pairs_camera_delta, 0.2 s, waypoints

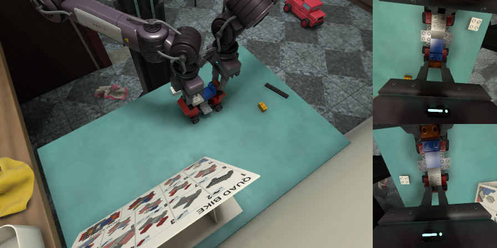R 4 -83 664, 2 47 88, 50 76 -42, 14. L 107 -138 682, 2 48 88, -50 -76 43, 31. Base. Camera 644, -2 -47 -88

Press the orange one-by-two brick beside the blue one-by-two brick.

R: position x=+0 y=+0 z=+1 | L: position x=-1 y=+3 z=+6 rotation rx=+0.0 ry=+0.0 rz=+0.1 grip=-10 | base forward=+0 left=+0 turn_left=+0.0
